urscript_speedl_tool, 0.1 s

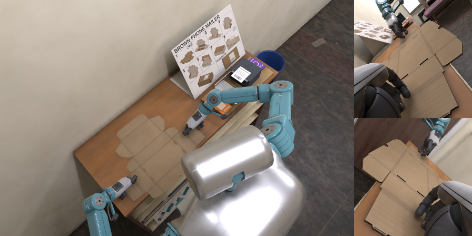R 3 1221 573, -14 99 -9, -82 -16 -54, 28, tips 17 17 107, 16 77 108, 6 43 74. L -287 1221 300, 10 99 14, -59 17 -79, 28, tips 16 -17 107, 16 -77 108, 6 -44 74. Base. Camera 1223, -5 88 47, 100 6 0

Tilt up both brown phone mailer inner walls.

speedl(in_tool([-0.002, 0.001, -0.011, 0.00, 0.00, 0.00]), a=5) # right
rq_move(190) # right
set_thumb([-0.008, 0.009, -0.003]) # right
set_index([0.000, 0.000, 0.000]) # right
set_middle([0.000, 0.000, 0.000]) # right
speedl(in_tool([0.003, -0.006, -0.010, 0.00, 0.00, 0.00]), a=5) # left
rq_move(188) # left
set_thumb([0.000, 0.000, 0.000]) # left
set_index([0.000, 0.000, 0.000]) # left
set_middle([0.000, 0.000, 0.000]) # left
set_base([0.000, 0.000, 0.00])
